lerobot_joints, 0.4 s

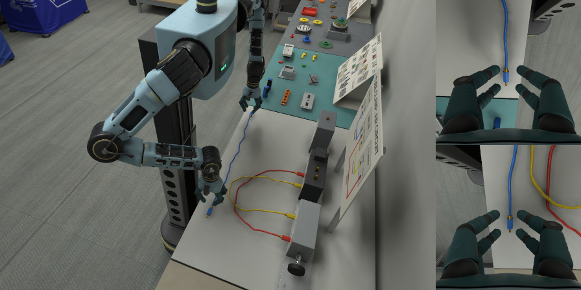R joints -51 35 -8 131 17 -73 27, 163 -251 65, 0 3 -100, 100 3 0, 26, tips 19 -21 131, 19 21 131, -19 21 131, -19 -21 131. L joints -23 85 -51 130 23 -45 73, 147 312 65, 1 -3 -100, -100 -3 -1, 26, tips 18 21 131, 19 -21 131, -19 -21 131, -19 21 131. Torso joints 922. Base. Camera 383 -790 949, -24 65 -72, 93 36 2
{"right_j1.pos": -51.1, "right_j2.pos": 35.4, "right_j3.pos": -8.3, "right_j4.pos": 131.4, "right_j5.pos": 16.7, "right_j6.pos": -73.0, "right_j7.pos": 27.2, "right_grip.pos": 23, "right_thumb_x.pos": 18.8, "right_thumb_y.pos": -21.2, "right_thumb_z.pos": 131.4, "right_index_x.pos": 18.6, "right_index_y.pos": 21.3, "right_index_z.pos": 131.2, "right_middle_x.pos": -18.6, "right_middle_y.pos": 21.1, "right_middle_z.pos": 131.1, "right_ring_x.pos": -18.6, "right_ring_y.pos": -21.1, "right_ring_z.pos": 130.9, "left_j1.pos": -23.0, "left_j2.pos": 85.3, "left_j3.pos": -50.6, "left_j4.pos": 130.1, "left_j5.pos": 22.8, "left_j6.pos": -45.3, "left_j7.pos": 72.5, "left_grip.pos": 23, "left_thumb_x.pos": 18.4, "left_thumb_y.pos": 20.7, "left_thumb_z.pos": 130.8, "left_index_x.pos": 18.6, "left_index_y.pos": -21.1, "left_index_z.pos": 130.7, "left_middle_x.pos": -18.6, "left_middle_y.pos": -21.4, "left_middle_z.pos": 131.0, "left_ring_x.pos": -18.6, "left_ring_y.pos": 20.9, "left_ring_z.pos": 131.0, "t1.pos": 921.7, "forward.pos": 0.0, "left.pos": 0.0, "turn_left.pos": 0.0}

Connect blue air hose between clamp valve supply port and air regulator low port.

{"right_j1.pos": -49.7, "right_j2.pos": 34.9, "right_j3.pos": -9.0, "right_j4.pos": 128.8, "right_j5.pos": 16.7, "right_j6.pos": -71.7, "right_j7.pos": 26.7, "right_grip.pos": 23, "right_thumb_x.pos": 18.8, "right_thumb_y.pos": -21.3, "right_thumb_z.pos": 131.5, "right_index_x.pos": 18.6, "right_index_y.pos": 21.5, "right_index_z.pos": 131.6, "right_middle_x.pos": -18.6, "right_middle_y.pos": 20.8, "right_middle_z.pos": 131.0, "right_ring_x.pos": -18.6, "right_ring_y.pos": -20.8, "right_ring_z.pos": 130.8, "left_j1.pos": -22.4, "left_j2.pos": 82.3, "left_j3.pos": -50.7, "left_j4.pos": 127.8, "left_j5.pos": 23.1, "left_j6.pos": -45.9, "left_j7.pos": 70.5, "left_grip.pos": 23, "left_thumb_x.pos": 18.3, "left_thumb_y.pos": 21.4, "left_thumb_z.pos": 131.5, "left_index_x.pos": 18.6, "left_index_y.pos": -21.3, "left_index_z.pos": 130.5, "left_middle_x.pos": -18.6, "left_middle_y.pos": -21.1, "left_middle_z.pos": 130.9, "left_ring_x.pos": -18.6, "left_ring_y.pos": 21.0, "left_ring_z.pos": 130.7, "t1.pos": 921.6, "forward.pos": -0.1, "left.pos": 0.1, "turn_left.pos": 0.0}
